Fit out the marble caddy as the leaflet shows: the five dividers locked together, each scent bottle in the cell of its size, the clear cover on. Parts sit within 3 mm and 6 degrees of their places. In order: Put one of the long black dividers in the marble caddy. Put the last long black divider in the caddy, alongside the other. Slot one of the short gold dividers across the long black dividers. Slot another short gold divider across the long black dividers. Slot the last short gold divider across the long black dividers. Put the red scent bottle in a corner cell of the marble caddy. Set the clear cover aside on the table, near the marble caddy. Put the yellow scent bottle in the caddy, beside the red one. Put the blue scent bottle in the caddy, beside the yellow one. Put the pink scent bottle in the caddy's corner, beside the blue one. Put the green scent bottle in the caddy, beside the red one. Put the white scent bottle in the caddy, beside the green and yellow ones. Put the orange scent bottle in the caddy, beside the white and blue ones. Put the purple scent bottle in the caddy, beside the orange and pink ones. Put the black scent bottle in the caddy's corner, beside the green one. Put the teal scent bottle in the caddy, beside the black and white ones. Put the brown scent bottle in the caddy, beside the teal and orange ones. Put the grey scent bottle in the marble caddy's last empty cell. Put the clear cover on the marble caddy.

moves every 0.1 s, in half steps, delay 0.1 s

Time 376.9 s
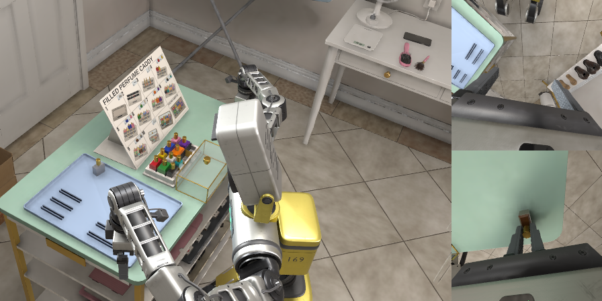C544 R559850670500600500539500592015e577782601 L473779438500600500504500400110e512736379

R501410498500498500500
R495398495500494500500e513460491
R484410481500486500500e520468489
R469436463500474500500
R448466438500456500500
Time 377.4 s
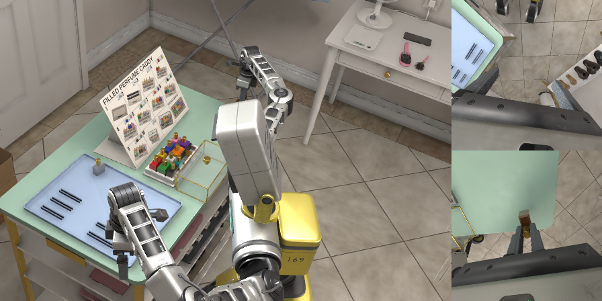C544 R557826667500600501531499595015e581773599 L473779438500600500504500400110e512736379

R431486419498440499500
R423496409498428501500
R420500406498424501500e522504487
R418502403498422499500e507508498
R416502403498422499500e497508503
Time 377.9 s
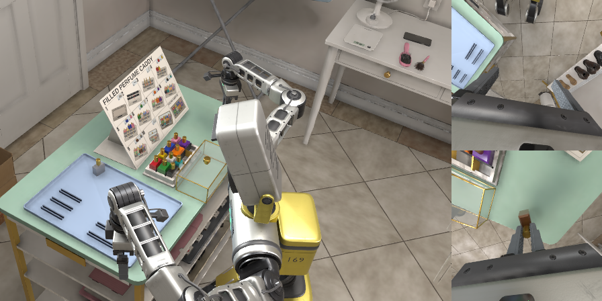C544 R538823644501600501470499596015e590770594 L473779438500600500504500400110e512736379

R416500405498422501500
R418500405498424501500
R418502403498430499500
R422504406498442499500
R429512419499462502500e457514521
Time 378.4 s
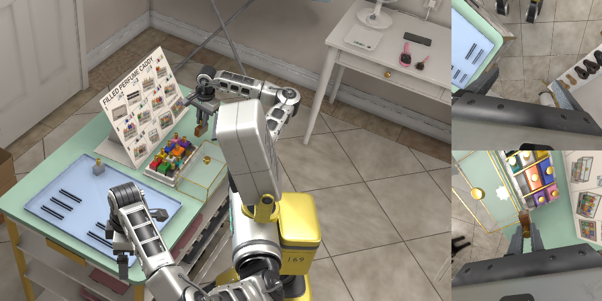C544 R513824616501600501414500550015e583771598 L473779438500600500504500400110e512736379

R443526435499482502500
R464550457
R481564478
R494554492
R499534498500500500500
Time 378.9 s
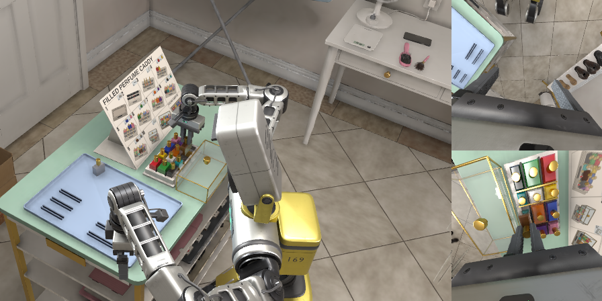C544 R504835605500600501410500543015e576772601 L473779438500600500504500400110e512736379

R500516500
hold
hold
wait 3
R499502502
R499506502
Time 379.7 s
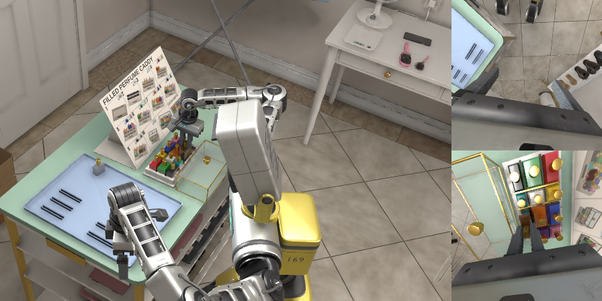C544 R504838605500600501410500543015e575772601 L473779438500600500504500400110e512736379

R500510500
R500510500
R500510500
R500512500
R500512500
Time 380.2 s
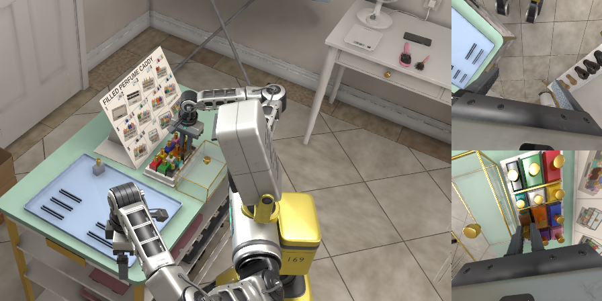C544 R504841605500600501410500543015e575772602 L473779438500600500504500400110e512736379

R500510500
R500510500
R500510500
R500510500
R500510500
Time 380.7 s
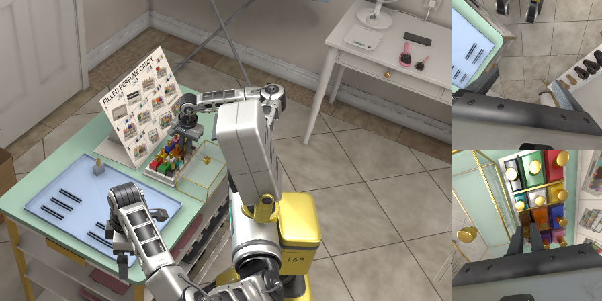C544 R504845605500600501410500543015e574772602 L473779438500600500504500400110e512736379

R500512500
R500512500
R500510500
R500508500
hold
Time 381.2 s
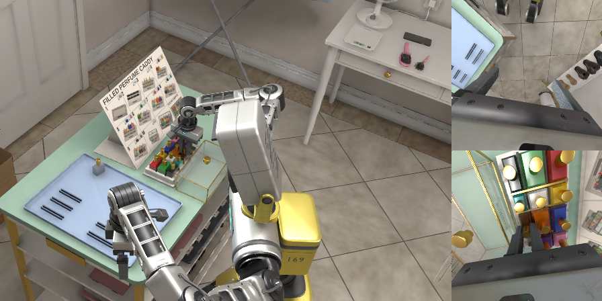C544 R504847605500600501410500543015e573772602 L473779438500600500504500400110e512736379

hold
R500502500500500500510
R500502500500500500508
hold
hold
R501488498e504506499
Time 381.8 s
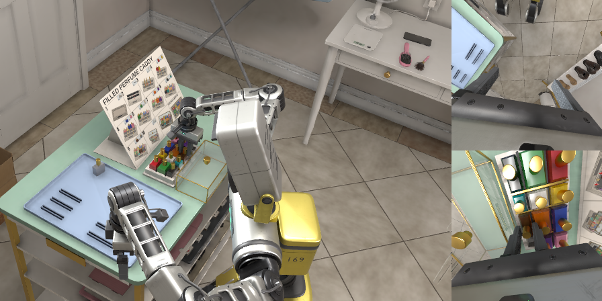C544 R504848605500600501410500543023e573772602 L473779438500600500504500400110e512736379

R499458498e511504497
R491436495e502500499
R473436486e484508506
R447452473500502500500
R421476462500508500500
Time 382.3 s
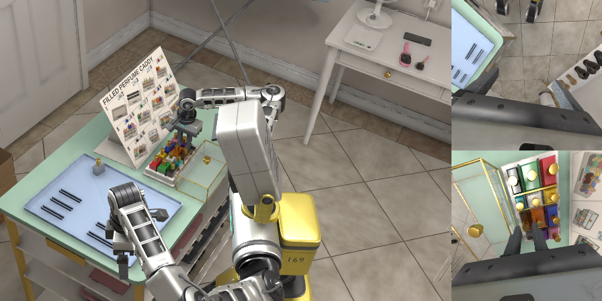C544 R500835603500600501410500543023e570774603 L473779438500600500504500400110e512736379

R403492453500510500500
R393498452500512500500
R388500453500514500500
R385500459500516500500
R383500466500516500500
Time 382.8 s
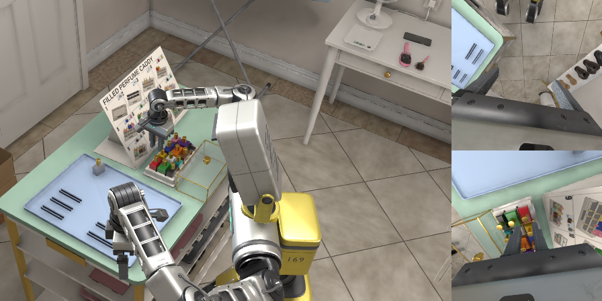C544 R472833591501600500415500553023e539781605 L473779438500600500504500400110e512736379

R383500474499514502500
R381500480499514502500e389512458
R379500486501514502500
R389506491501512502500
R408520494
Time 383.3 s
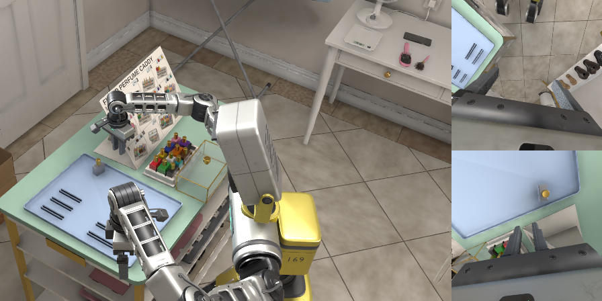C544 R443833585501600500423501564023e514784595 L473779438500600500504500400110e512736379

R436528497501502502500
R467530499
R489524503
R497512503
hold
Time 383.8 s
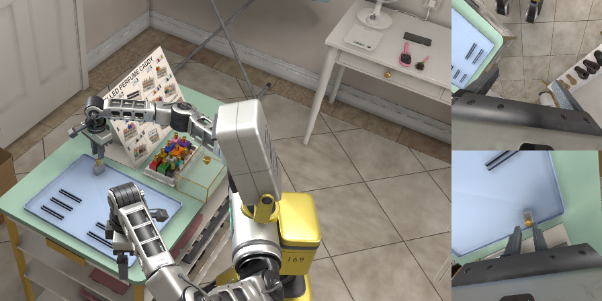C544 R428839583500600500425500566023e500786585 L473779438500600500504500400110e512736379

hold
hold
R497524503
R495546503500498500500
R496548501
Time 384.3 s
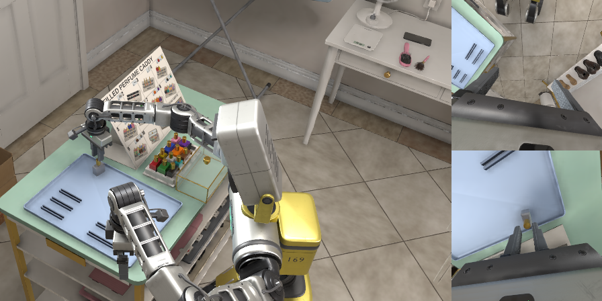C544 R428843584500600500425500566023e500787584 L473779438500600500504500400110e512736379

R499536502
R500520500
R500508500
hold
hold
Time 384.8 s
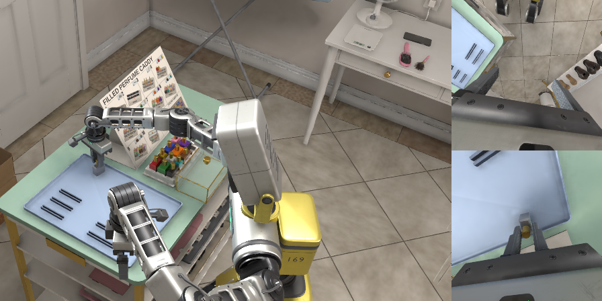C544 R427850584500600500424500565023e499790583 L473779438500600500504500400110e512736379

R500498500500500500477
hold
R500500500
hold
R500496500
R500474500
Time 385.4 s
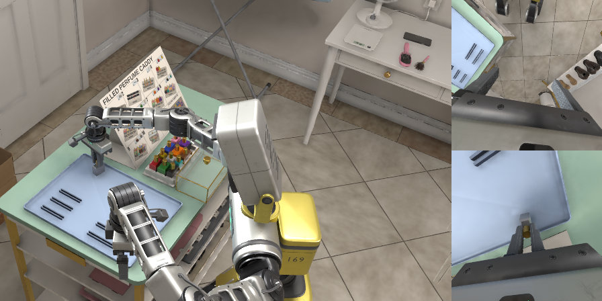C544 R427850584500600500424500565015e499790583 L473779438500600500504500400110e512736379

R500446500
R500416500
R506400500
R524410496
R547434494500496500500
